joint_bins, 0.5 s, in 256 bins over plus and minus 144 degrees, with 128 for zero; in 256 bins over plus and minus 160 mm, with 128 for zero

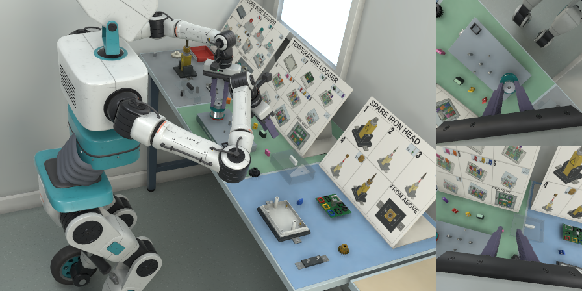R joints 73 50 -61 115 -122 90 54, 552 -216 133, 56 3 -83, 5 -100 0, 39. L joints 90 18 -83 82 -91 97 -67, 500 58 87, 0 0 -100, -76 65 0, 31. Torso joints 278. Base. Camera -410 -1479 1172, 42 70 -58, 88 -46 9

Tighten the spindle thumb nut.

128 128 128 128 128 128 128 78 128 128 128 128 128 128 71 1 128 128 128 128
